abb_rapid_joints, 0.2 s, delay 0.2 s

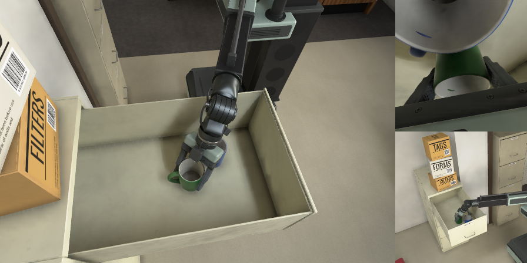R joints -68 247 -15 -62 29, 429 803 54, 38 35 -86, -69 73 -1, 79. Torso joints 526. Camera 483 1083 791, -13 -51 -85, -98 17 5
MoveAbsJ [-68.4,246.8,-14.6,-62.3,28.7], vmax, fine, tool0;
g_MoveTo 79.3;
Set_torso [526.0];

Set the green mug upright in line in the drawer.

MoveAbsJ [-68.4,246.5,-14.6,-62.2,28.7], vmax, fine, tool0;
g_MoveTo 110.0;
